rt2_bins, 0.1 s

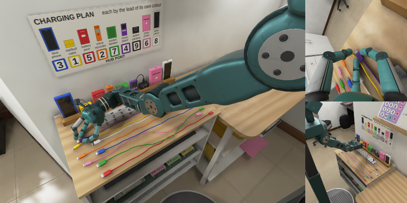R 511 303 22, -10 69 -72, 10 -71 -70, 23, tips 0 -20 152, 17 10 153, -17 10 152. Base. Camera 10 283 592, 61 -42 -67, -55 -83 1

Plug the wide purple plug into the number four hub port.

0 129 127 130 128 128 126 214 128 128 128 128 128 128 128 128 128 128 128 128
